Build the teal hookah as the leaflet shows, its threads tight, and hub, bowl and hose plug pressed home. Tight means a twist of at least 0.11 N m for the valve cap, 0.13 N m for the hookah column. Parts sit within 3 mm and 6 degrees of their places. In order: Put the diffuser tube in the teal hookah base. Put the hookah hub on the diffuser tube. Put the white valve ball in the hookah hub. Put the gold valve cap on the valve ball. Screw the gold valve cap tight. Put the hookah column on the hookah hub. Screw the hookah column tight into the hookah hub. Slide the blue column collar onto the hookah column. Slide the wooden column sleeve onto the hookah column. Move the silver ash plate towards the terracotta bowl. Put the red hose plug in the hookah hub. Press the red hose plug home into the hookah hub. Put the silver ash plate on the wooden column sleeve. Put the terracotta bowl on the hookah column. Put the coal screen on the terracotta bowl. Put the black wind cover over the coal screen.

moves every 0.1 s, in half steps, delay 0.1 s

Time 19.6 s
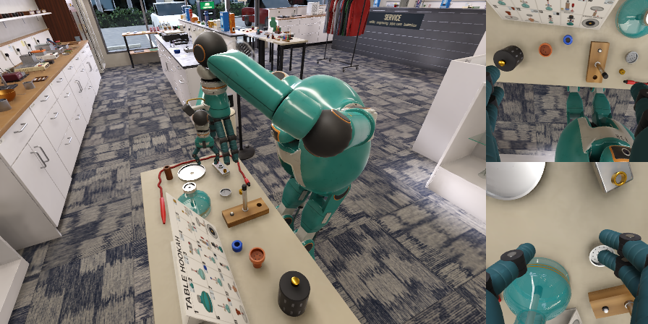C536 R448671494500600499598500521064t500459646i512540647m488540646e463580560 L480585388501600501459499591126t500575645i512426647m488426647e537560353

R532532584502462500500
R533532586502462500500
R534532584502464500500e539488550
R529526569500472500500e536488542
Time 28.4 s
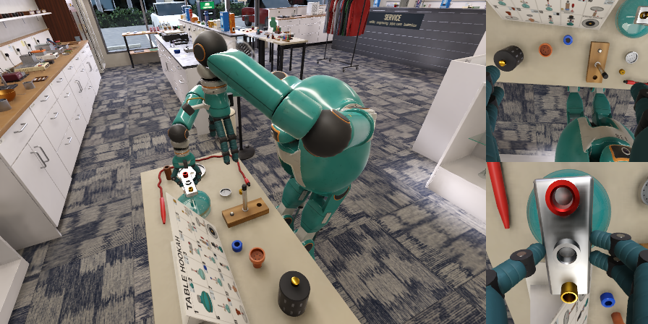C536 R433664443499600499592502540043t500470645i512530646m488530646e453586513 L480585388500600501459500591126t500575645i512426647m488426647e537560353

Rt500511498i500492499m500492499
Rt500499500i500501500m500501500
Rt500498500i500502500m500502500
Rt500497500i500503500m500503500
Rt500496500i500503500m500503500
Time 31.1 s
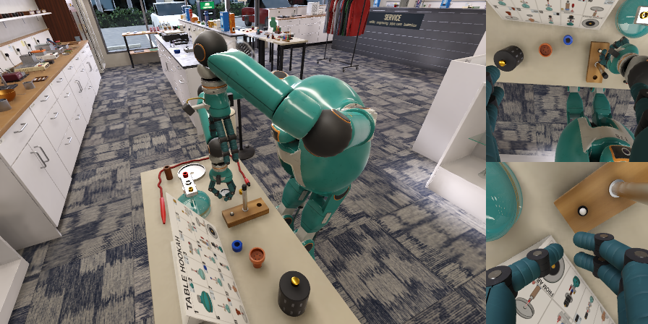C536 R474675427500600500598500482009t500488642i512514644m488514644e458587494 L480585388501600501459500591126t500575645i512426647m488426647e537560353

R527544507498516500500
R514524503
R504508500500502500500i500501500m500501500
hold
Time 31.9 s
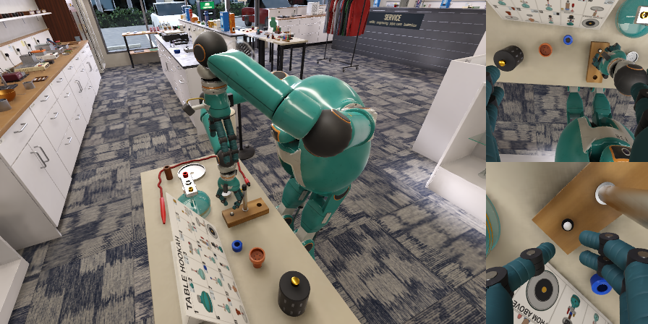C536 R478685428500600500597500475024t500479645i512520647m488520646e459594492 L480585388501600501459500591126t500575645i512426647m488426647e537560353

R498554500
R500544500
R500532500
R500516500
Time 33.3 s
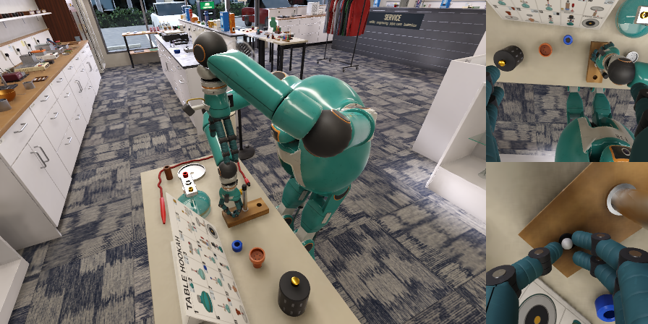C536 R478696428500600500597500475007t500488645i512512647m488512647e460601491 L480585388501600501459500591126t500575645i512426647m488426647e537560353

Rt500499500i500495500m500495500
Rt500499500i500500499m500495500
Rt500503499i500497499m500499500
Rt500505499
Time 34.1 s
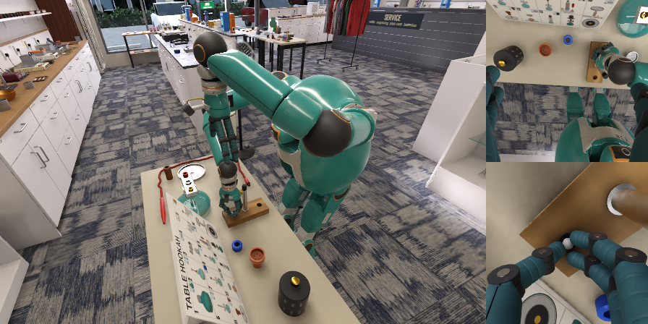C536 R478695428500600500597500475002t500490646i512511647m488507646e460601491 L480585388501600501459500591126t500575645i512426647m488426647e537560353

R500496500
R500490500e498488498
R500486500e498484498
R498484500
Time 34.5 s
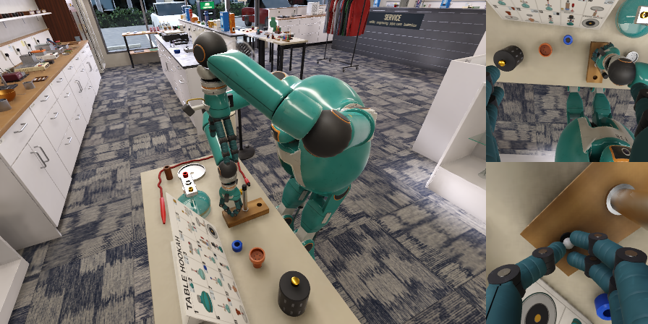C536 R478694428500600500597500475002t500490646i512511648m488507646e460599491 L480585388501600501460500591126t500575645i512426647m488426647e537560353

R494470497500502498500
R486452495500504498500
R473432491500506500500
R463420488500506500500
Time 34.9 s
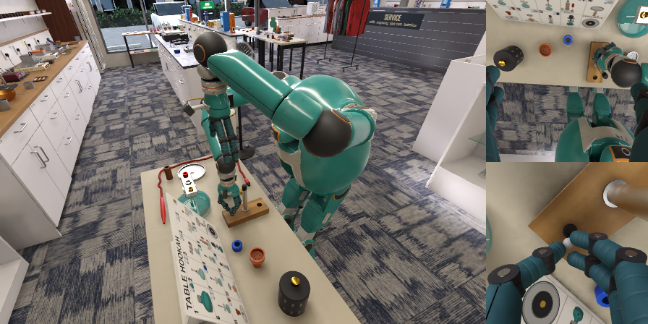C536 R475686427500600500596500473002t500490646i512511648m488507646e458594493 L480585388501600501459500591126t500575645i512426647m488426647e537560353

R453414487500508500500
R447414491502512500500e497450510
R440418494502514500500e497452510
R436422497500516500500e499458514
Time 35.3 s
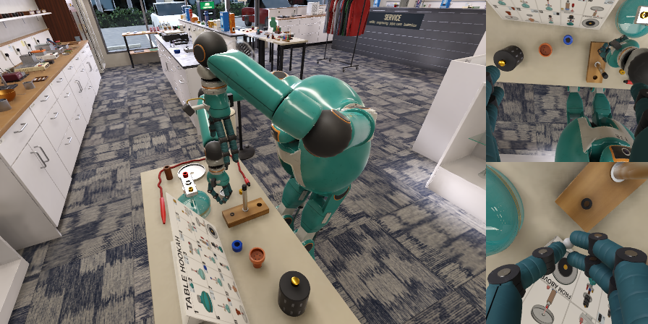C536 R465668425500600500594500466002t500490646i512511648m488507646e458584495 L480585388501600501459500591126t500575645i512426647m488426647e537560353

R429428505500518500500
R423434508500520500500
R420452518500522500500
R421464522500522502500
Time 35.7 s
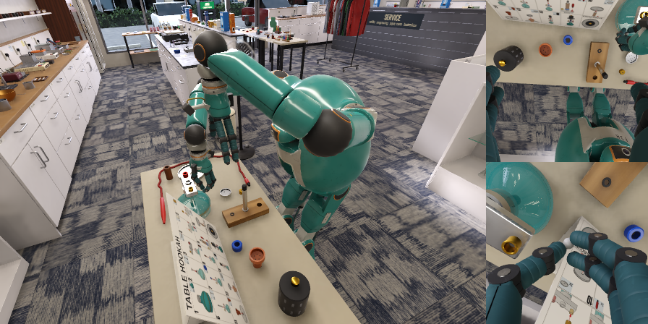C536 R450653426501600500588500453002t500490646i512511648m488507646e457578499 L480585388501600501459500591126t500575645i512426647m488426647e537560353

R435480524500518502500
R454496519500514500500
R477502512500508500500
hold
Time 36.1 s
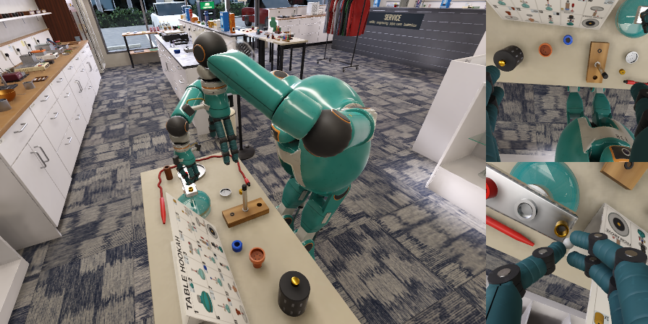C536 R437650430500600500582500442002t500490646i512511648m488507646e456578501 L480585388501600501459500591126t500575645i512426647m488426647e537560353

hold
hold
R500514502
R500526502
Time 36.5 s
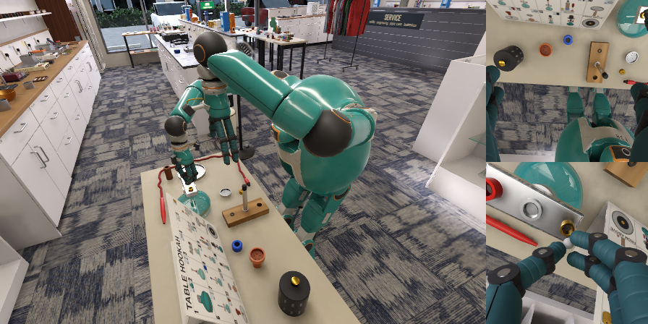C536 R437650430500600500582500442002t500490646i512511648m488507646e456579501 L480585388501600501459500591126t500575645i512426647m488426647e537560353

R502528502e498508498
R500522500
R500520500
R500518500
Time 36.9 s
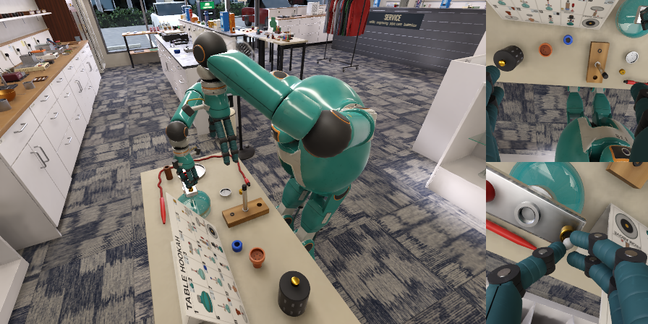C536 R437656430500600500582500442002t500490646i512511648m488507646e456581501 L480585388501600501459500591126t500575645i512426647m488426647e537560353

R500512500
hold
hold
hold
Rt500501500i500498499
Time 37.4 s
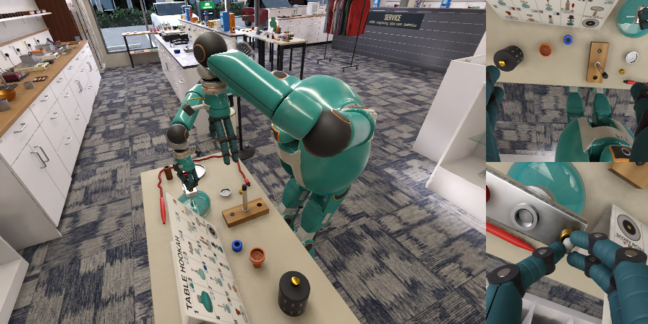C536 R437657430500600500582500442002t500490646i512511648m488507646e456582501 L480585388501600501459500591126t500575645i512426647m488426647e537560353

Rt500499500i500499500
Rt500498500i500502500m500502500
Rt500497500i500503500m500503500
Rt500496500i500505500m500505500
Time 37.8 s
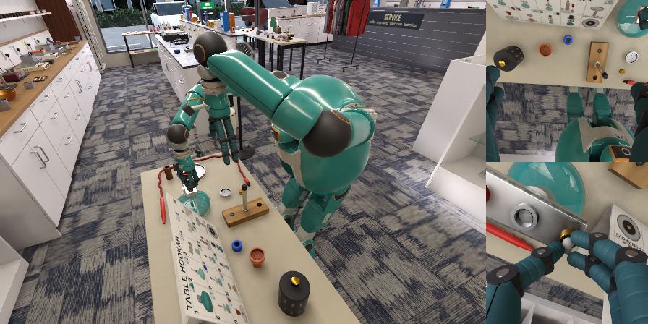C536 R437657430500600500582500442005t500488646i512513648m488508646e456582501 L480585388501600501459500591126t500575645i512426647m488426647e537560353

Rt500492500i500507500m500509501
hold
Ri500503499
Rm500503500
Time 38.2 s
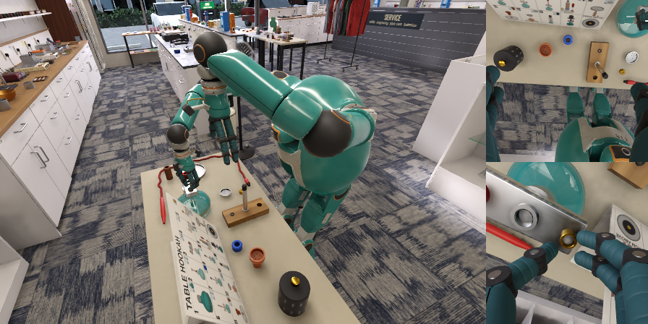C536 R437657430500600500582500442019t500481646i512519647m488516647e456582501 L480585388501600501459500591126t500575645i512426647m488426647e537560353

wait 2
Rt500500499
hold
Ri500499500
hold
R500490500t500491500i500508500m500509500
R502472500t500489500i500511500m500511500
R515468508m500510500
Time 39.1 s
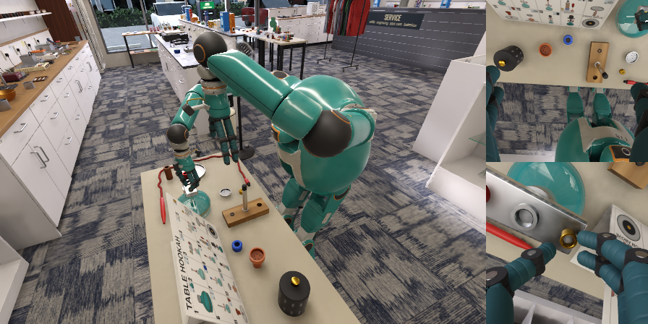C536 R437656430500600500582500442027t500477645i512521647m488521646e456580501 L480585388501600501459500591126t500575645i512426647m488426647e537560353

R534480522500502500500
R555502536e494480542
R570520547500502500500e493486548
R577532554e493496550
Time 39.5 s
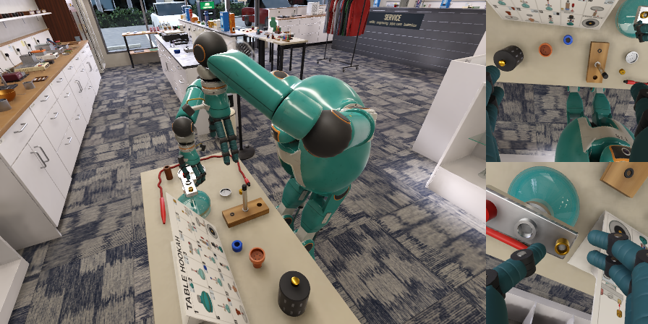C536 R446653436499600500581500441042t500470645i512529647m488529647e455576509 L480585388501600501459499591126t500575645i512426647m488426647e537560353

R577540556500502498500e495504546
R573546556500504498500e496508540
R571548555
R569552555500502498500
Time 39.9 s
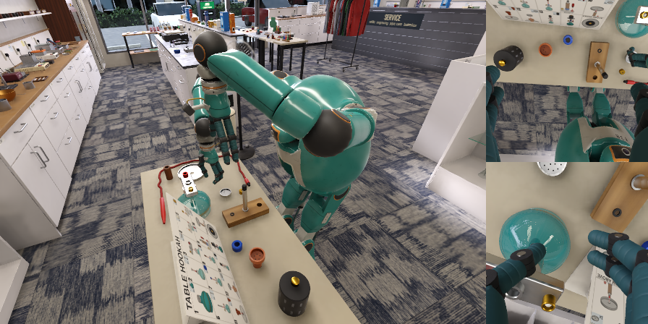C536 R462662448499600500580500440042t500470645i512529647m488529647e453578519 L480585388500600501459499591126t500575645i512426647m488426647e537560353

R567550555500504500500
R565554557
R563558557500504498500
R559560556500504498500e498534518
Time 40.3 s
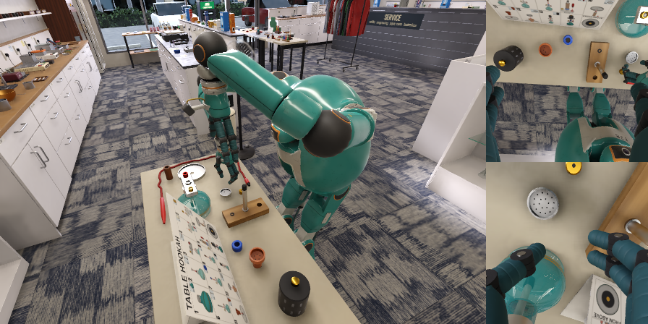C536 R476674460499600500578500438042t500470645i512529647m488529647e453584525 L480585388501600501459499591126t500575645i512426647m488426647e537560353

R553560552500504500500
R542552542
R529542531500502500500
R516530518
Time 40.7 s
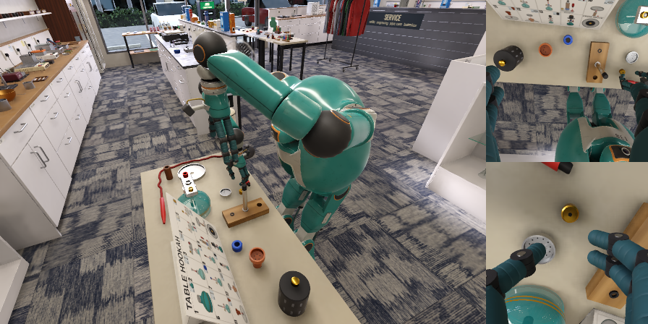C536 R486685471499600500577500436042t500470645i512529647m488529647e453592527 L480585388501600501459500591126t500575645i512426647m488426647e537560353

R507514507
hold
hold
R500522498500500498500
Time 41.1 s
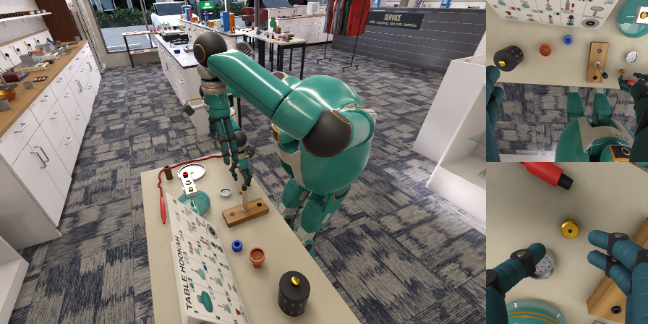C536 R488688472499600500576500436042t500470645i512529647m488529647e453593528 L480585388501600501459500591126t500575645i512426647m488426647e537560353

R502546498
R502558498
R500554498
R500544500
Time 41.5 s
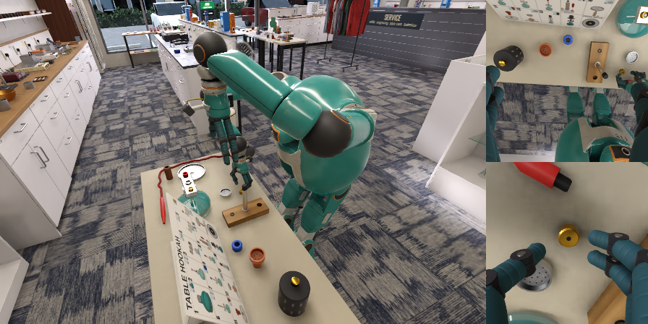C536 R488697472500600500576500435042t500470645i512529647m488529647e453601526 L480585388501600501459500591126t500575645i512426647m488426647e537560353

R500532500500500500500
R500516500
hold
hold
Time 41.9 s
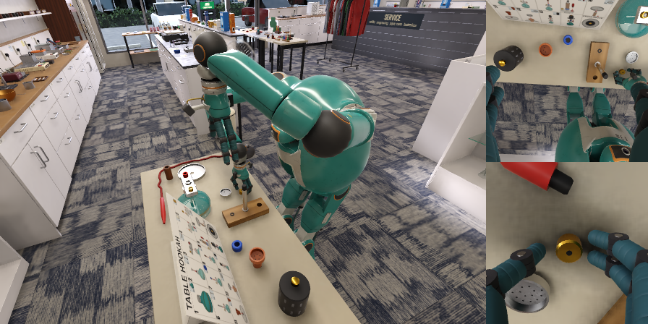C536 R488703472500600500576500435042t500470645i512529647m488529647e454605525 L480585388501600501459500591126t500575645i512426647m488426647e537560353

Rt500503500i500496500m500496500
Rt500504500i500495500m500495500
Rt500504500i500495500
Rt500504500i500495500m500495500
Rt500504500i500495500m500495500
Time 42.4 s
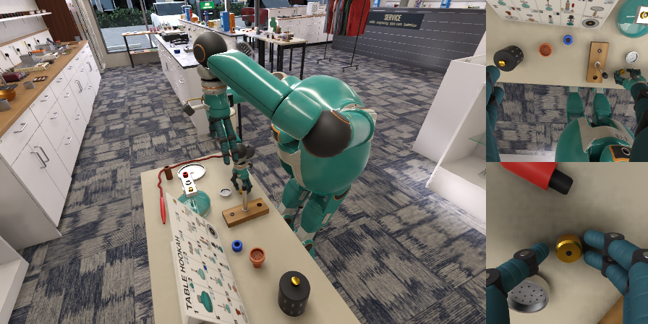C536 R488703472500600500576500435033t500474645i512524647m488524646e454605525 L480585388501600501459500591126t500575645i512426647m488426647e537560353

Rt500504500i500495500m500495500
Rt500504500i500495500m500495500
Rt500504500i500495500m500495500
Rt500504500i500495500m500495500
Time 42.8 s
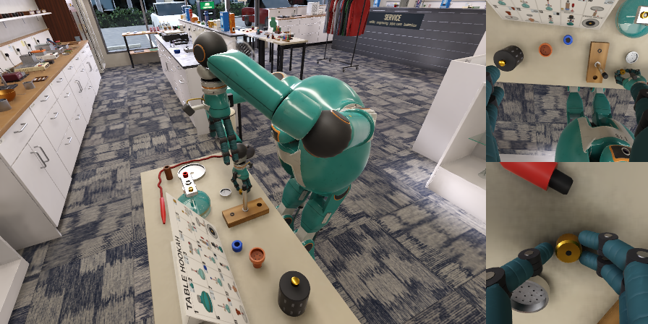C536 R488703472500600500576500435023t500479645i512518647m488518647e454605525 L480585388501600501459500591126t500575645i512426647m488426647e537560353

Rt500504500i500495500m500495500
Rt500501500i500499500m500499500
Rt500514495i500490496m500490496
Rt500527487i500480491m500480491
Rt500535479i500472485m500472485
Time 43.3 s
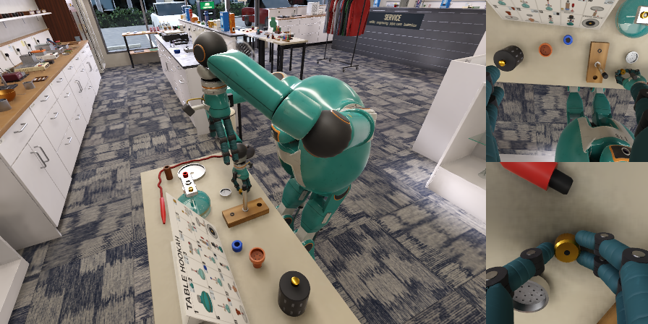C536 R488703472500600500576500435018t500481645i512516647m488516647e454604525 L480585388501600501459500591126t500575645i512426647m488426647e537560353

Rt500533480
Rt500533481i500472486m500471486
hold
hold
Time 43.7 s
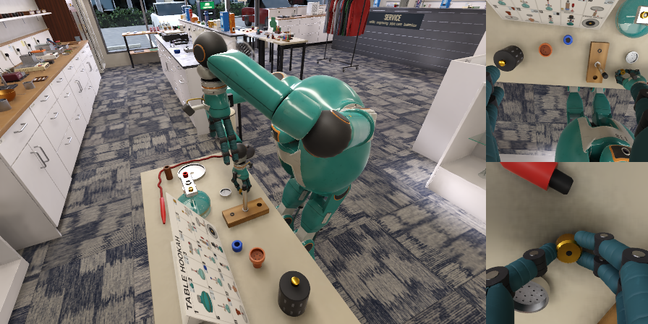C536 R488703472500600500576500435016t500483644i512515646m488516646e454605525 L480585388501600501459500591126t500575645i512426647m488426647e537560353

R498480500
R494456495
R482434482e494444495
R469424471
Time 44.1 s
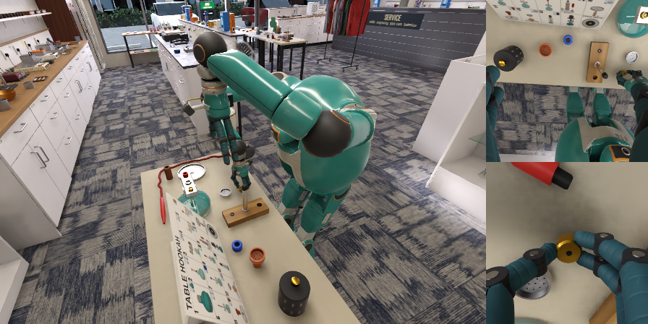C536 R486695470500600500576500436016t500483644i512515646m488516646e453598525 L480585388501600501459500591126t500575645i512426647m488426647e537560353

R456418459
R448420455
R441422450
R439426448
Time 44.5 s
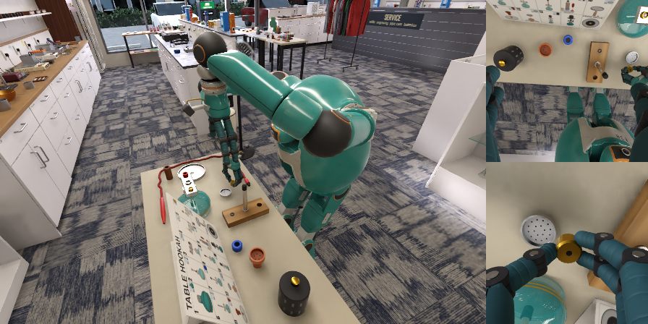C536 R475678461500600500576500435016t500483644i512515646m488516646e453585523 L480585388501600501459500591126t500575645i512426647m488426647e537560353

R437430445
R435432445500502502500
R431436445
R429440443e504476462
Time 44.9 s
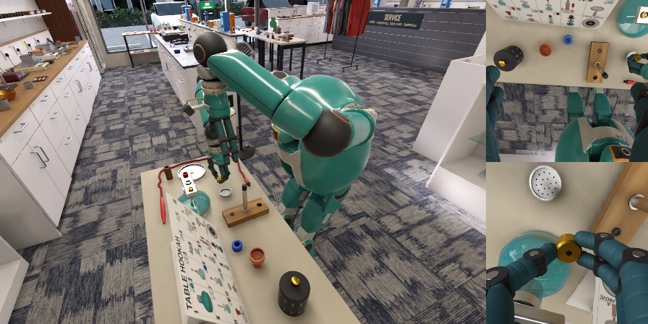C536 R461663449500600500576500435016t500483644i512515646m488516646e453578518 L480585388501600501459500591126t500575645i512426647m488426647e537560353

R428446440e507480454
R423450442
R423456442
R427470446
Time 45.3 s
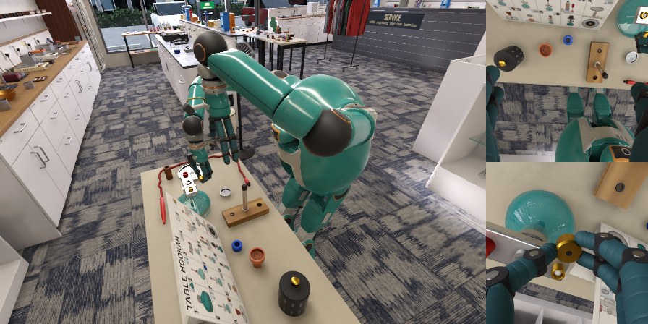C536 R446652436500600500576500435016t500483644i512515646m488516646e455576508 L480585388501600501459500591126t500575645i512426647m488426647e537560353

R440482458
R457492471
R477500488
R492500497
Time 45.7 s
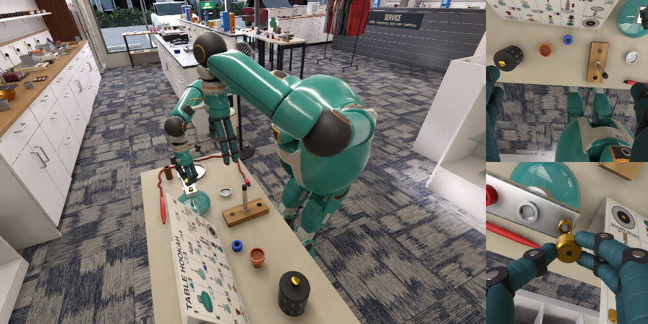C536 R436650429500600500576500435016t500483644i512515646m488516646e457578500 L480585388501600501459500591126t500575645i512426647m488426647e537560353

hold
hold
R507508507t500532482i500471485m500470485
R513518513
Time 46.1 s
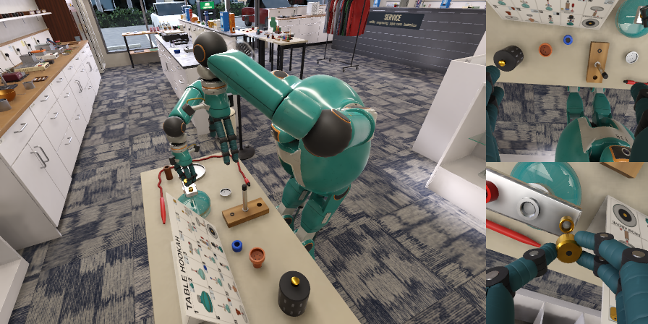C536 R437650429500600500576500435016t500483644i512515646m488516646e456578500 L480585388501600501459500591126t500575645i512426647m488426647e537560353

R509524513e497502510
R503524506
R502522502
R502522500
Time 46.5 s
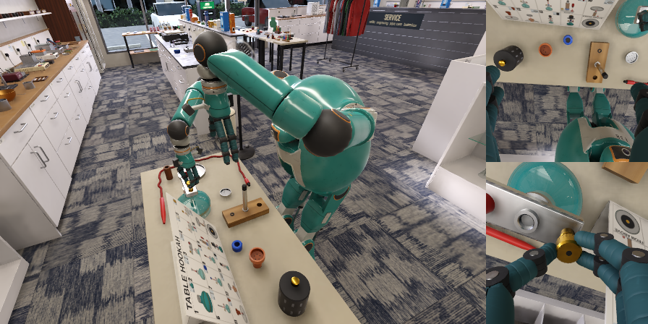C536 R438656431500600500576500435016t500483644i512515646m488516646e456580502 L480585388501600501459500591126t500575645i512426647m488426647e537560353

R500520500
R498518500
R500512500
hold
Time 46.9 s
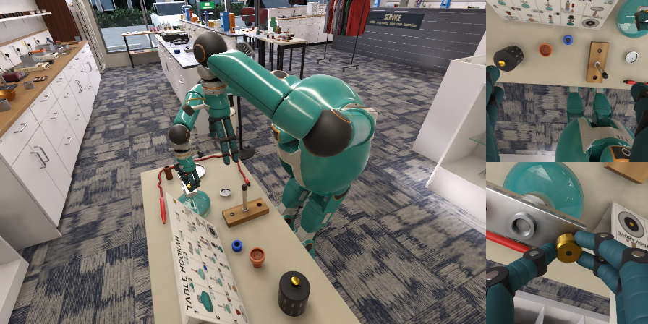C536 R438659431500600499576500435016t500482644i512515646m488515646e456582502 L480585388501600501459500591126t500575645i512426647m488426647e537560353

hold
R502504500502548500500t500529485i500476489m500474488
R502504500500596500500t500526487i500478490m500477489e500492496
R502504502500614500500t500524489i500480492m500478490
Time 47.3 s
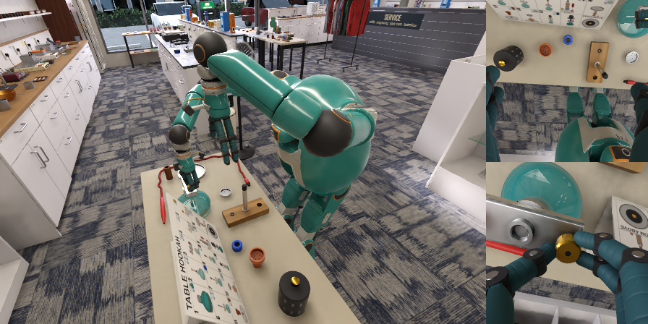C536 R438659431500600500550500414016t500482644i512515646m488515646e456581501 L480585388501600501460500591126t500575645i512426647m488426647e537560353

R502504502500616500500t500523490i500481492m500479491e500490496
R502504502500618498500t500522491i500482493m500480492
R502504502500618498500t500521491m500481492e502488496
R502504502500618500500i500483493
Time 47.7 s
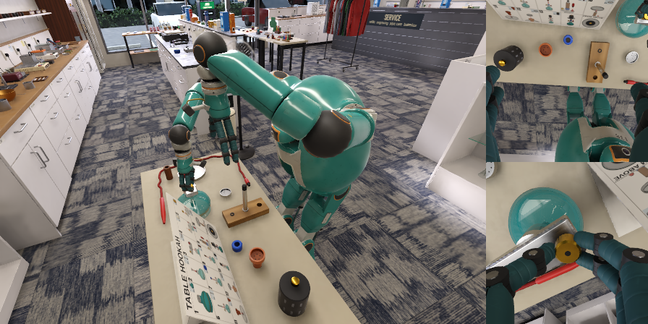C536 R438659431500600500468500405016t500482645i512515646m488515646e456579501 L480585388501600501459500591126t500575645i512426647m488426647e537560353

R502504502500618500500t500520491m500482492
R502504502498618500500e504488496
R502504502498618498500
R504504502500618498500t500520492i500484494
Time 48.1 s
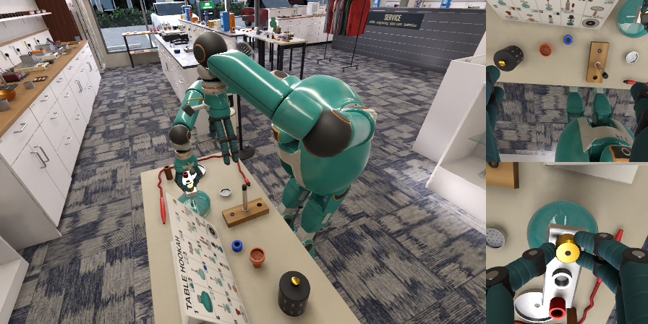C536 R438659431499600499408499462017t500482645i512515646m488515646e457576500 L480585388500600501460499591126t500575645i512426647m488426647e537560353

R504504502500620498500e503488490
R504504500500618498500
R504504500500618498500e505484490
R502504500500618500500
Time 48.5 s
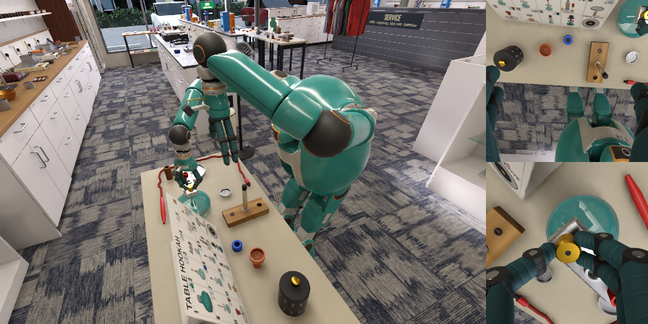C536 R438659431500600500411500546017t500482645i512515646m488515646e458574498 L480585388501600501460500591126t500575645i512426647m488426647e537560353

R502504500498616500500
R504504500498618500500e507484493
R502504500498610498500t500519492m500483493
R504504500500570498500
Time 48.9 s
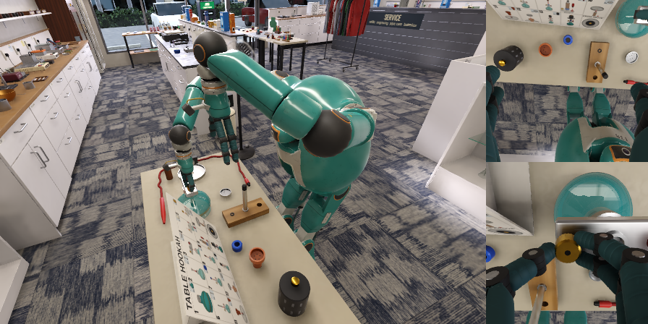C536 R438659431499600500474500597017t500481645i512515646m488515646e459571496 L480585388500600501460500591126t500575645i512426647m488426647e537560353

R504504500
hold
hold
R504504500500502500500t500510496i500492497m500491497
R504502500500504500500t500501500i500499500m500499500
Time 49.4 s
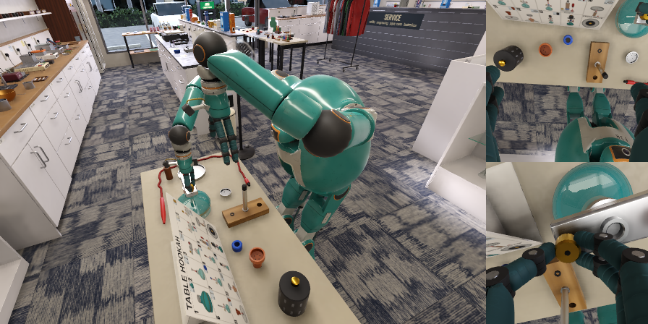C536 R438659431499600500485500599017t500481645i512515646m488515646e459570496 L480585388501600501459500591126t500575645i512426647m488426647e537560353

R504504500500502498500t500499500i500501500m500501500
R504504500500490498500t500498500i500503500m500503500
R504504500500450500500t500497500i500504500m500504500
R504502500502410500500t500493500i500509500m500509500e495508506
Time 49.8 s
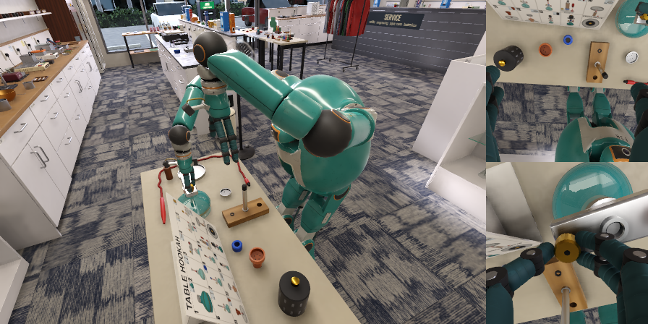C536 R438659431500600500480500598022t500478645i512517646m488517646e459571497 L480585388501600501459500591126t500575645i512426647m488426647e537560353

R502500500502390500500i500510500
R500500500500386500500t500497500i500507500
R498498500500386500500t500499500i500503500e497510510
R500498502502386500500
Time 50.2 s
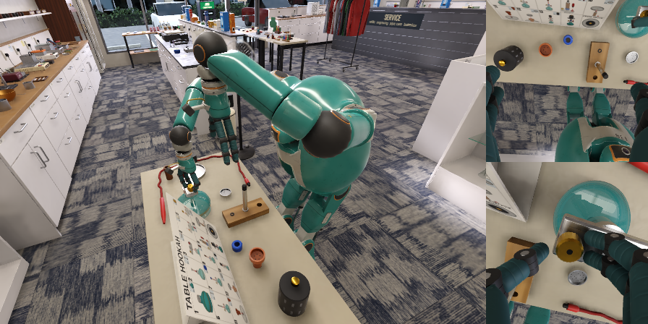C536 R439659431500600500416500554036t500473646i512527646m488525646e457574498 L480585388500600501459500591126t500575645i512426647m488426647e537560353

R502500500502384500500i500499500
R500502502502386500500e495514508
R500500502500386500500
R500498502500384500500e497508506
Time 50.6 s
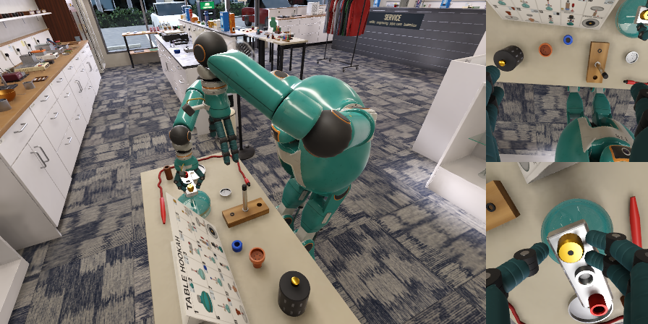C536 R439659431500600500404500473036t500473646i512526646m488526646e456577500 L480585388501600501459500591126t500575645i512426647m488426647e537560353

R500500502502384500500
R498498500502384502500
R498504500502386500500e498512504
R496500500500386500500
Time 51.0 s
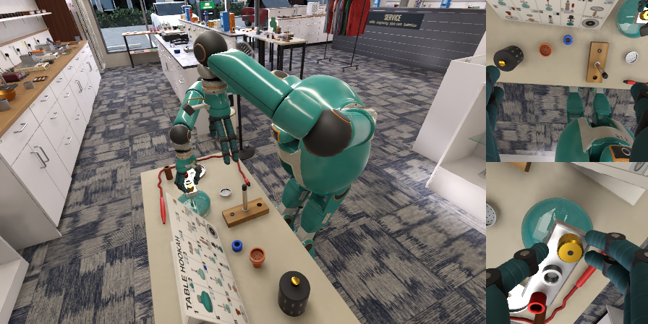C536 R439659432500600500458500409036t500473646i512526646m488526646e456579501 L480585388501600501459500591126t500575645i512426647m488426647e537560353

R498500500500386500500
R498500500502384500500e500508502
R498500500502384500500
R498500498502386502500
